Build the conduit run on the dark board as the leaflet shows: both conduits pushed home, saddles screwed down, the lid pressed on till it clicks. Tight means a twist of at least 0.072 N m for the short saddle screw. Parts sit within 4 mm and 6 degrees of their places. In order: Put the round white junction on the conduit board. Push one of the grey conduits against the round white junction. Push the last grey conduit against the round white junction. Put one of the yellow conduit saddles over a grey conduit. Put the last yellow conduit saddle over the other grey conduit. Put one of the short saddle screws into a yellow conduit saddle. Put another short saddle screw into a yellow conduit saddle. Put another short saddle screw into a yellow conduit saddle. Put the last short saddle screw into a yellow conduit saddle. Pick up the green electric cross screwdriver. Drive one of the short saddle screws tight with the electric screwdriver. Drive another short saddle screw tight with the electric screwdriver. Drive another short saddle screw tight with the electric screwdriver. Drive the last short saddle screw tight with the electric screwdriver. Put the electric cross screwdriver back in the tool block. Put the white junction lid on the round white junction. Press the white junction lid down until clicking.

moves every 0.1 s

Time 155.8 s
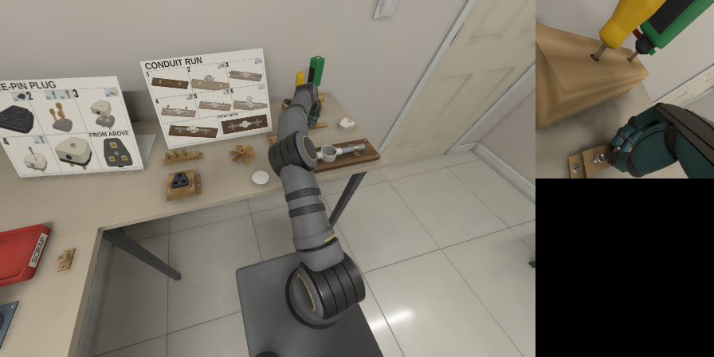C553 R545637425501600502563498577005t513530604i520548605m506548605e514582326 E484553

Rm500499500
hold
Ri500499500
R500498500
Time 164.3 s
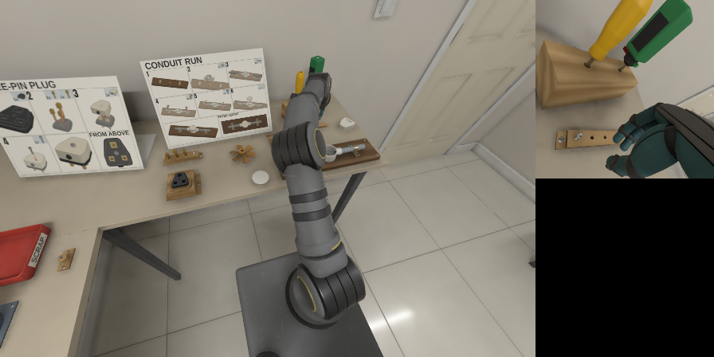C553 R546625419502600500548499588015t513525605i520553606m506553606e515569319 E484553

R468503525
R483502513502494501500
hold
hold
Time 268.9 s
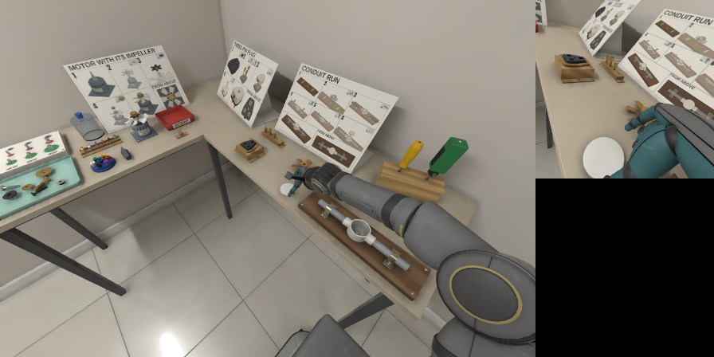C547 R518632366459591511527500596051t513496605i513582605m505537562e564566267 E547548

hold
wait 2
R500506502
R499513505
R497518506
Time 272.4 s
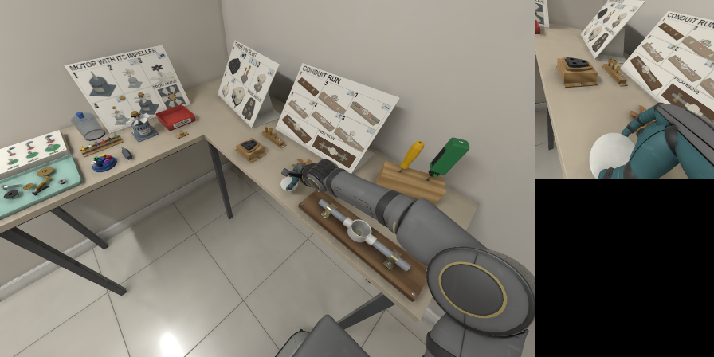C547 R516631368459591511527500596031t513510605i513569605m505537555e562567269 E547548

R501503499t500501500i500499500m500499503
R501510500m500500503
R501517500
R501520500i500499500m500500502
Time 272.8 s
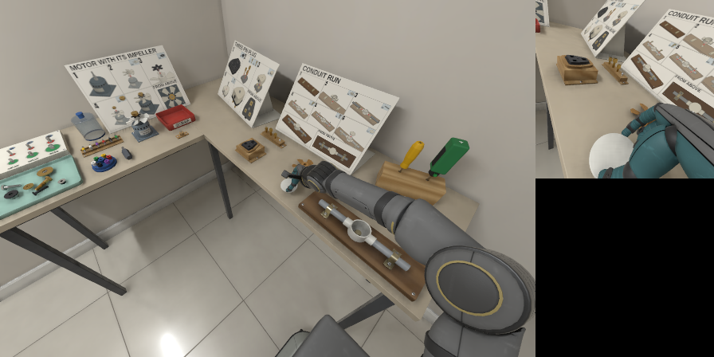C547 R516633368459591511526500596031t513509605i513569605m505537559e562568270 E547548

R501519499e499505505
R501515499e500504504
R501510499t499500500i500501500m500500501e500503503
Rt500495500i500505500m500500501e499501501
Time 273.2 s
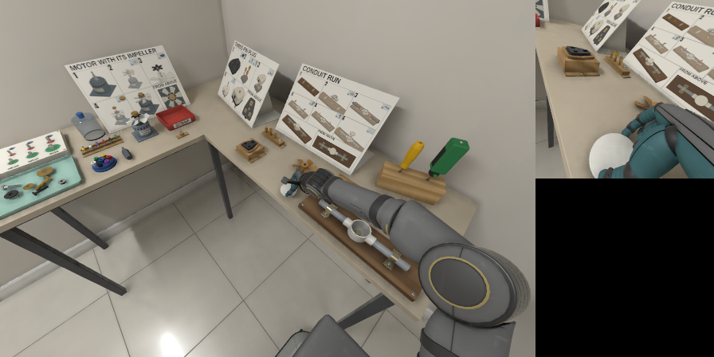C547 R516640368459591511526500596031t513509605i513570605m505537560e562570271 E547548

Rt500489500i500510500m500500502
Rt500488500i500511500
Rt500490500
Rt500496500
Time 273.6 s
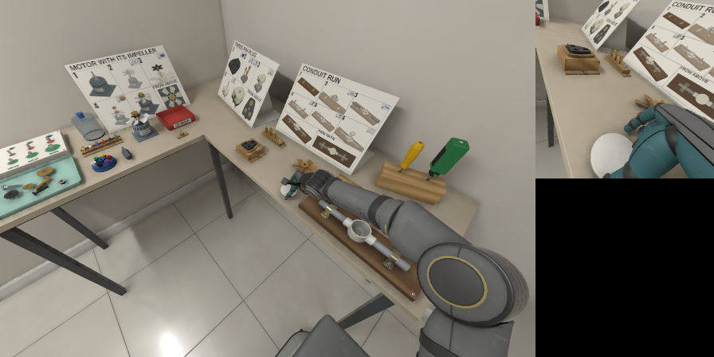C547 R516640368459591511526500596047t513499605i513580606m505536562e561570271 E547548

hold
hold
R500501498
R500504497
R500504497
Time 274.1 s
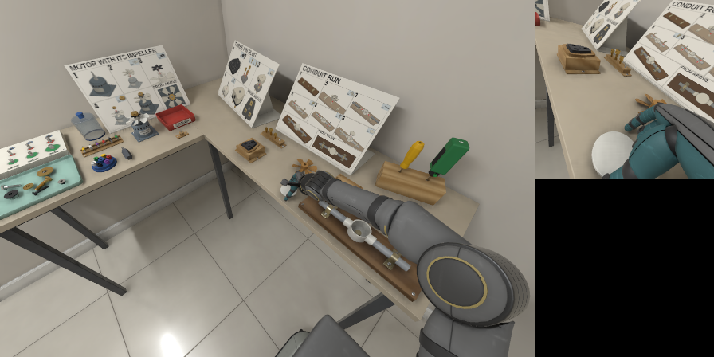C547 R516641368459591511526500596050t513496605i513582605m505536562e561569271 E547548

hold
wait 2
Rt500501500i500498500
Rt500507500i500492500
Rt500510500i500489500
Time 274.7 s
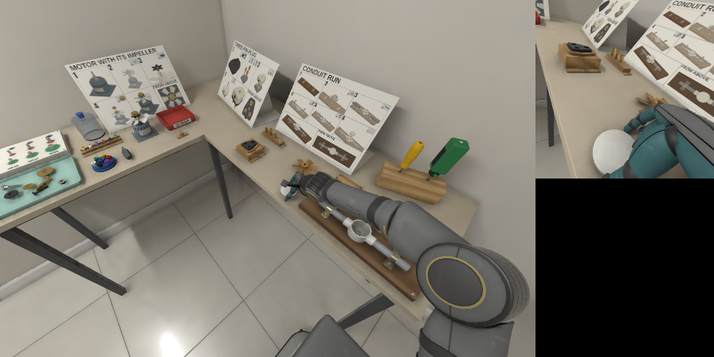C547 R516642368459591511526500596044t513500605i513577606m505536562e561569271 E547548

Rt500509500i500496500
Rt499502500i500496500
Rt499498500i500499500
Rt499502500i500495500m500500499
Rt499507500i500491500m500500497
Rt500510500i501489500
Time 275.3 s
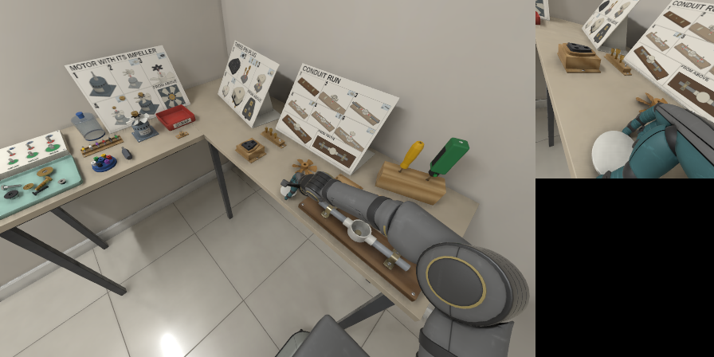C547 R516641368459591511527500596038t513504605i513572606m505537561e561569271 E547548

R501500499m500500497
Rt500510499i501490499m500500497
Ri500490499
Rt500510500m500500497
hold
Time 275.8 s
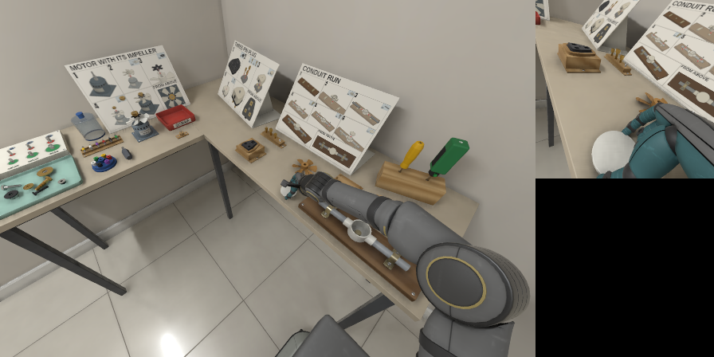C547 R516641368459591511526500596036t513504605i513571605m505537556e561569271 E547548

hold
R501494499m500500498
R501487499
R501475500
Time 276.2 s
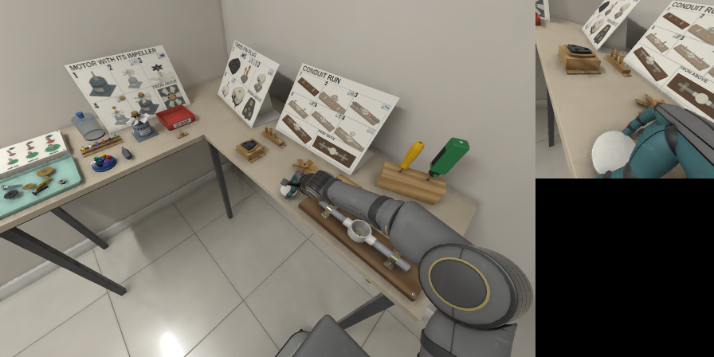C547 R516640367459591511526500596036t513504605i513571605m505537554e561569270 E547548

R501468500m500501499
R500473500
hold
hold
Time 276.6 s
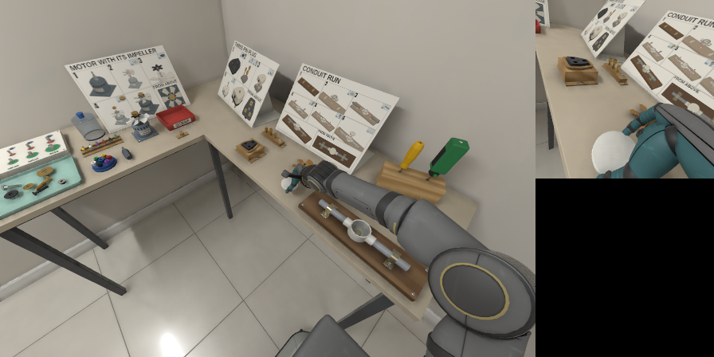C547 R516632368459591511527500596037t513504605i513571605m505538553e562567268 E547548

hold
R501498499
hold
R508493493
R521483482501499500500
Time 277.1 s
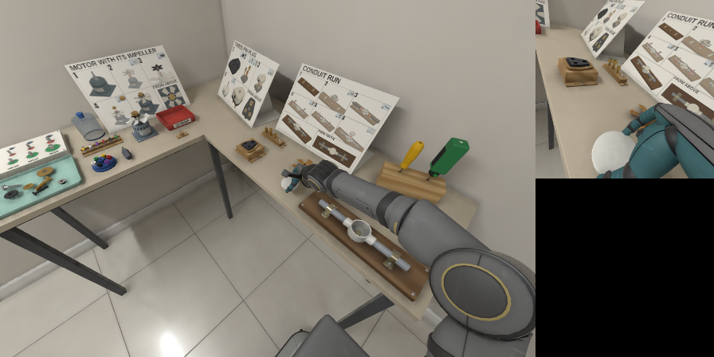C547 R516631367459591511526500596037t513504605i513571605m505538553e562566268 E547548

R535476470501498500500e526481466
R544477461500496500500
R548485457499496500500
R549492455499495500500
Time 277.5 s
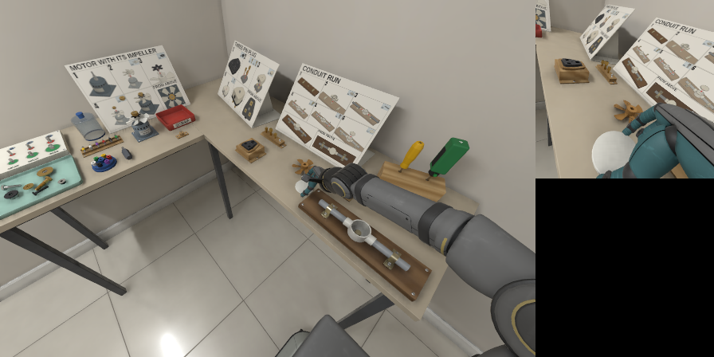C547 R528624356459591510524499597037t513504605i513571605m505538553e571560255 E547548

R550496455499495500500
R551498454500495500500e537502451
R551498454500496500500e539508450
R551498454499496500500
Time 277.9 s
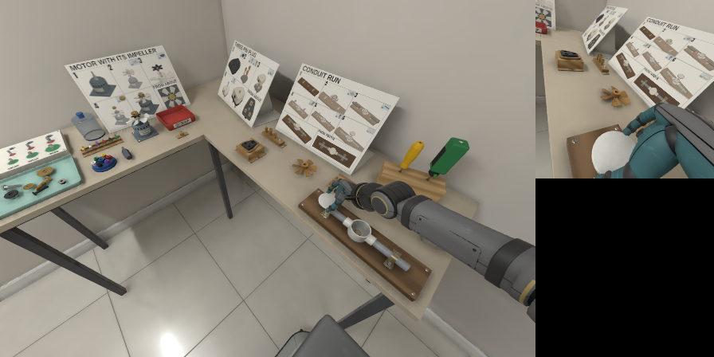C547 R545624342459591508519499598037t513504605i513570605m505538553e583559239 E547548

R551498455499496500500
R551498455499495500500
R542498462
R527498476500497500500
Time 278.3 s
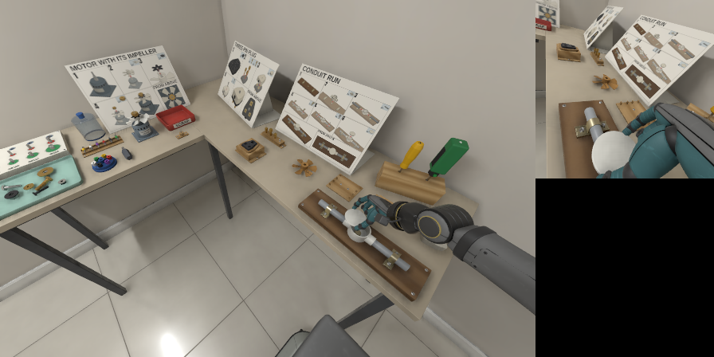C547 R561624327459591506515500599037t513504605i513570605m505538553e593566223 E547548

R512499489
hold
hold
hold
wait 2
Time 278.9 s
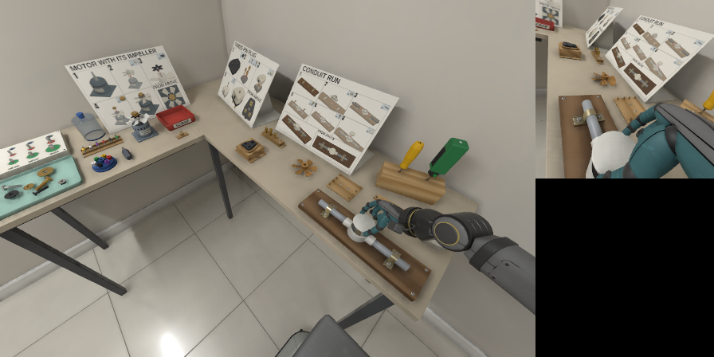C547 R564623325459591506513500599037t513504605i513570605m505538553e595567220 E547548

R501501500
hold
hold
R500500500
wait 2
R501504500
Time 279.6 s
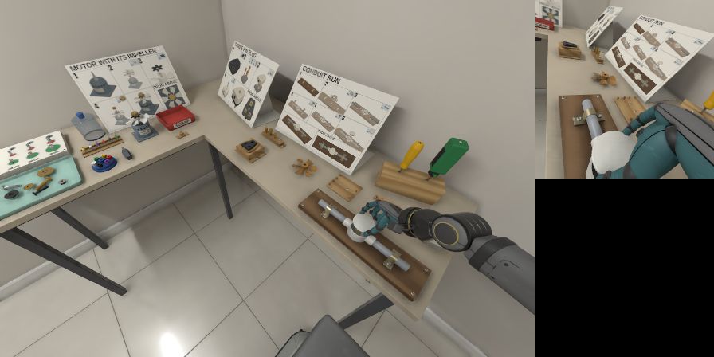C547 R564624325459591506513500599037t513504605i513570605m505538553e595567220 E547548

R501509501
R501513501
R501514501
R501512501
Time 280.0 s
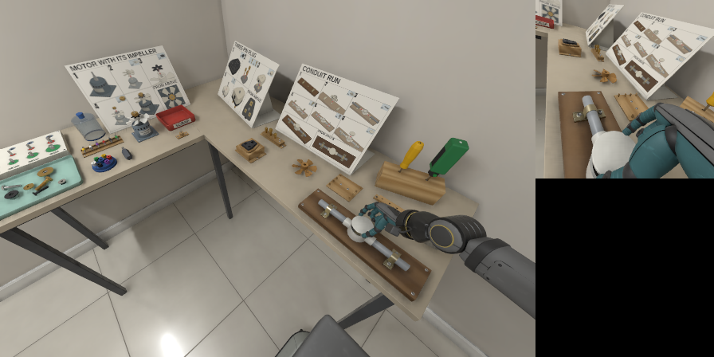C547 R564627325459591505513500599037t513504605i513571605m505538553e596568221 E547548

R501508501
R501505501
R500503500
R500502499
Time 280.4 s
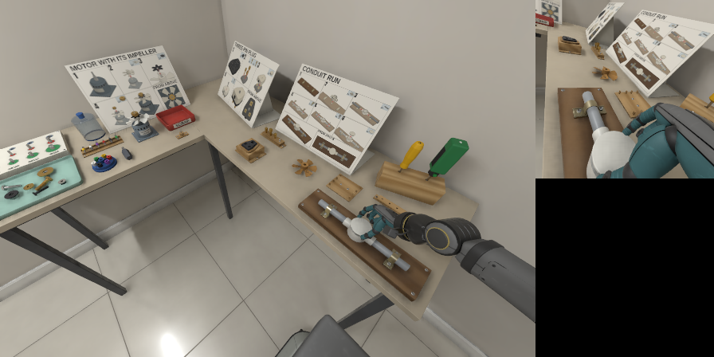C547 R564630325459591505513500599037t513504605i513570605m505538553e596568222 E547548

R501501499
hold
R501501500
R501502500
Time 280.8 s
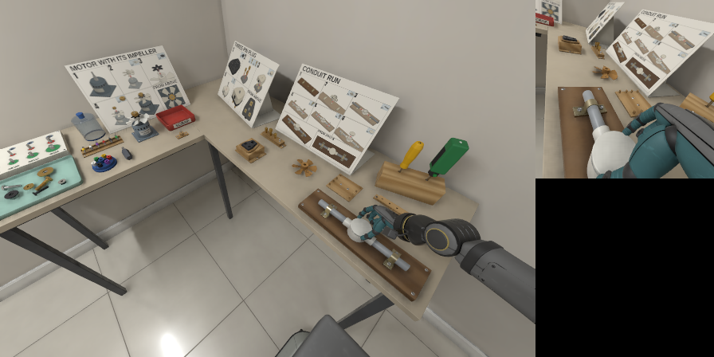C547 R564630325459591506513500599037t513504605i513570605m505538553e596568222 E547548

R500503500
R500503500t499510500m500500499
hold
hold
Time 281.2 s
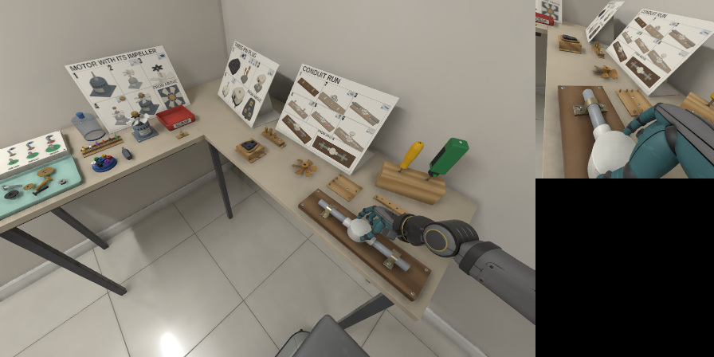C547 R564631325459591506513500599037t513504605i513570605m505538552e596568222 E547548

hold
Rt500505500i501495500
Rt501500500i500499500
Rt500499500i500501500
Rt500499500i500502500
Rt500498500i500502500
Rt500497500i500503500
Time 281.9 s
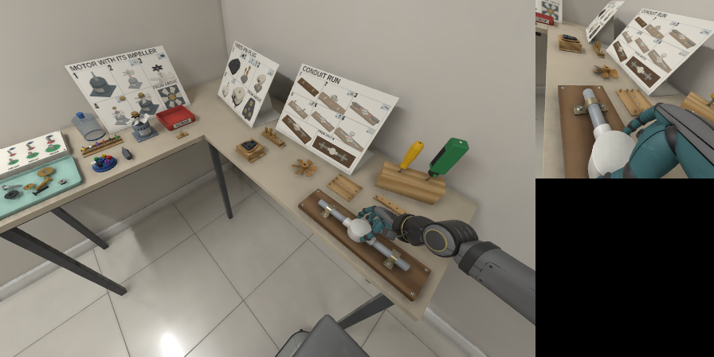C547 R564631325459591505513500599043t513500605i513574605m505538552e596568222 E547548

hold
Ri500505500m500499504
Rt500501500m500500505
Rm500500505
R500498499m500500505
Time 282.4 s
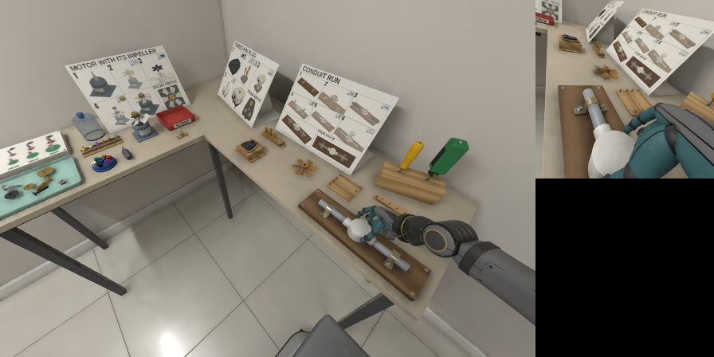C547 R564631325459591506513500599044t513500605i513578605m505537557e596568222 E547548

R500495498m500500505
R500492497t499501500i500498500
R500489498t499506501i500493501m500500501
R501490499t500502500i500497500m500500501
